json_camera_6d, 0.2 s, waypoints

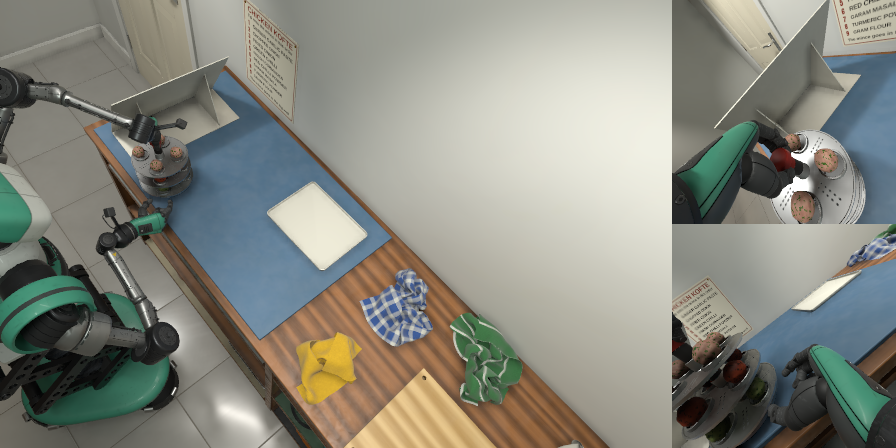R -576 -71 1477, -4 -64 77, 99 7 11, 29, tips 15 16 124, 15 78 126, 6 43 74, -10 40 66, -21 39 59. L -559 -249 1408, -14 48 87, 33 85 -42, 17, tips 15 -35 123, 24 -67 125, 5 -67 125, -10 -43 56, -22 -42 51. Base. Camera 1354, 13 -51 -85
{"right": {"position": [-0.576, -0.071, 1.477], "rotation": [0.121, -0.764, -0.633, 0.992, 0.066, 0.110], "gripper": 0.029, "thumb": [0.015, 0.016, 0.124], "index": [0.015, 0.078, 0.126], "middle": [0.006, 0.043, 0.074], "ring": [-0.010, 0.040, 0.066], "little": [-0.021, 0.039, 0.059]}, "left": {"position": [-0.559, -0.249, 1.408], "rotation": [0.934, -0.226, 0.276, 0.328, 0.848, -0.417], "gripper": 0.017, "thumb": [0.015, -0.035, 0.123], "index": [0.024, -0.067, 0.125], "middle": [0.005, -0.067, 0.125], "ring": [-0.010, -0.043, 0.056], "little": [-0.022, -0.042, 0.051]}, "base": [0.000, 0.000, 0.000]}

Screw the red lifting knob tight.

{"right": {"position": [-0.577, -0.070, 1.475], "rotation": [0.120, -0.763, -0.635, 0.992, 0.066, 0.109], "gripper": 0.029, "thumb": [0.015, 0.017, 0.124], "index": [0.015, 0.078, 0.126], "middle": [0.006, 0.043, 0.074], "ring": [-0.010, 0.040, 0.066], "little": [-0.021, 0.039, 0.059]}, "left": {"position": [-0.559, -0.251, 1.401], "rotation": [0.935, -0.227, 0.273, 0.327, 0.849, -0.415], "gripper": 0.002, "thumb": [0.019, -0.066, 0.107], "index": [0.021, -0.050, 0.119], "middle": [0.005, -0.050, 0.117], "ring": [-0.010, -0.043, 0.055], "little": [-0.021, -0.041, 0.052]}, "base": [0.000, 0.000, 0.000]}
